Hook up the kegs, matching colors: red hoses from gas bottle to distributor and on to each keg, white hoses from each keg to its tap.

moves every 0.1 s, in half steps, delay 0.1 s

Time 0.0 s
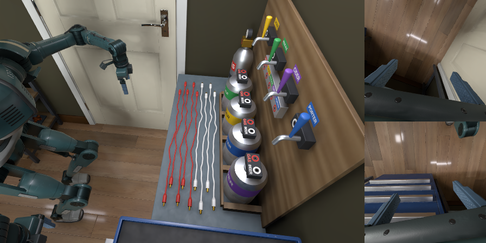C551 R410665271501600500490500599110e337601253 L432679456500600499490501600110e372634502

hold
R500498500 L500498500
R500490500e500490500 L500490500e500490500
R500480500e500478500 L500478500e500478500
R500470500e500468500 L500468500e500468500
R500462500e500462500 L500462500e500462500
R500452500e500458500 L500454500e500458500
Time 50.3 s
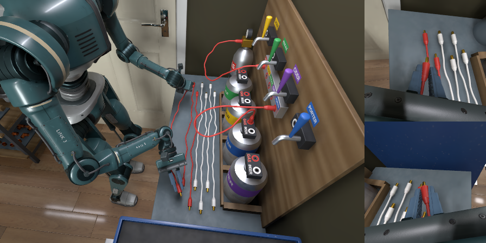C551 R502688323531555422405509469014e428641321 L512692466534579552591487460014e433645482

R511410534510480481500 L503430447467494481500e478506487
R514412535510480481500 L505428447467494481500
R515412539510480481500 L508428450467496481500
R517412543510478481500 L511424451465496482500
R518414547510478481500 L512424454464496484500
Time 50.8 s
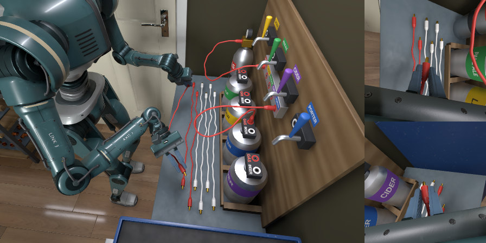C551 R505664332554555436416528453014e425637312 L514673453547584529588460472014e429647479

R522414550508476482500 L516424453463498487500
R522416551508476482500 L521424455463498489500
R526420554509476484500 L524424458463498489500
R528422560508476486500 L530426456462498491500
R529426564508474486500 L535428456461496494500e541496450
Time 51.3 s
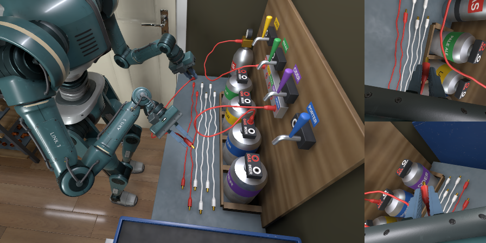C551 R510642346574549454434544440014e429635311 L519653441556583501583444491014e432647473

R533432569508472486500 L543432455461496498500e549492444
R537438572506472489500 L547438456461496500500e555486444
R540446575505472492500 L554446457463494504500
R544452579506472493500 L561452459462494506500
R548460580507472495500 L568460459462492508500
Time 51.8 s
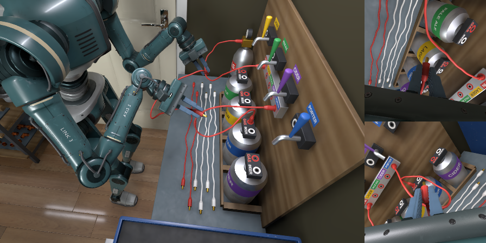C551 R520625365587543477455554429014e440634316 L532636429556579475583446515014e446644459

R553466580507470495500 L572470459463490510500
R558474578507470497500 L575482462466488513500
R562480577508470499500 L577494466467488515500
R567488573508470499500 L579508471467486515500e545464467
R572494564508470499500 L580520475468484517500e542464471
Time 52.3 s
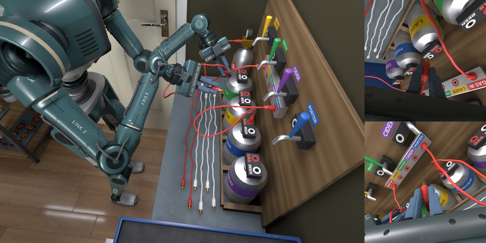C551 R535618386591541504476559423014e453630324 L551631419551574455585464538014e462635449

R580498550507474502500 L578530480471482518500
R583500536507478502500 L574536486473480519500
R580502523505484502500 L568538493474480517500
R570504509503490501500 L559536496476482516500
R550504502 L541528501484484513500
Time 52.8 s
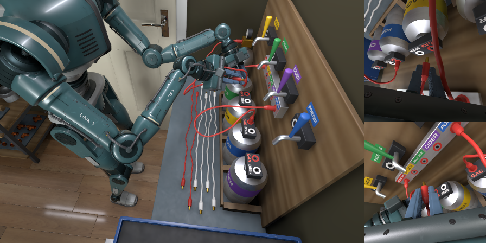C551 R556617397588541524491563423014e463623329 L570639414547568444581491557014e473626444

R532504498 L527518502488488509500
R514502497
R506502498 L503504503
hold
hold
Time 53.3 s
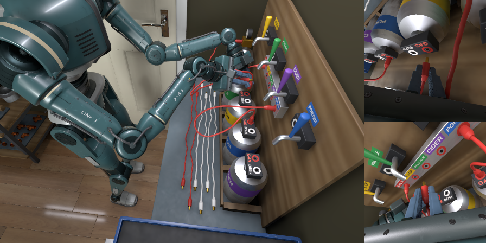C551 R562618397588541525492563423014e466620330 L575642414547567442578500563014e476622445

hold
L499512498
L497520497
L497522497499502503500
L499518498
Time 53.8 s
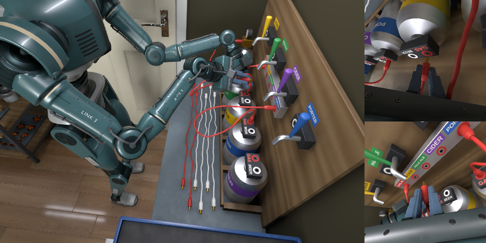C551 R562618397588541525492563423014e466620330 L574645414547567442578500563014e476623445

L502518499500500500500
L500520500
L500516500
R502502499 L500516500
hold
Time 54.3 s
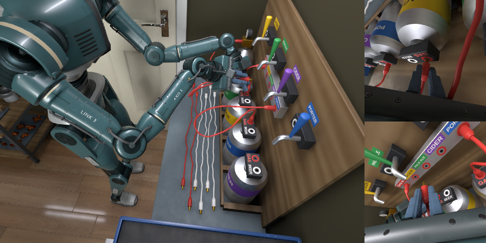C551 R561618397588541525492563423014e466620330 L574647414546567442578500562014e475624445

hold
L500522500501500504500
L498534501502500506500
L496542500503500507500
L494552500506500509500
